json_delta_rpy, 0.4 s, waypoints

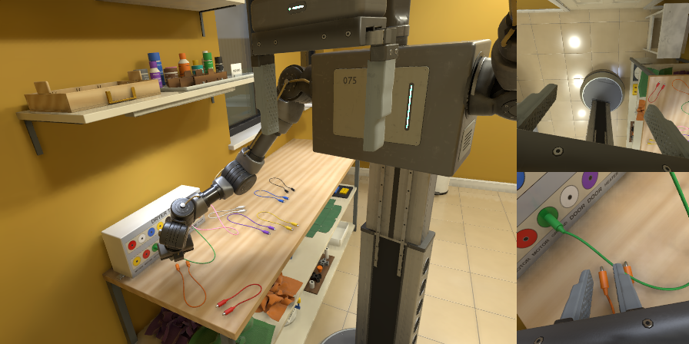R 425 -570 60, -22 -58 -79, -93 36 0, 26. L 573 126 642, 0 0 -100, 0 -100 0, 110. Base. Camera 819 290 717, -65 -66 -38, -69 72 -8

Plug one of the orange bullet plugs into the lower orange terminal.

{"right": {"position": {"x": 6.0, "y": -1.1, "z": -44.4}, "rotation": {"roll": 0.2, "pitch": -0.3, "yaw": -1.4}}, "left": {"position": {"x": 0.5, "y": 1.1, "z": -0.4}, "rotation": {"roll": 0.0, "pitch": -0.1, "yaw": 0.0}}, "base": {"forward": 0.1, "left": 0.0, "turn_left": 0.0}}
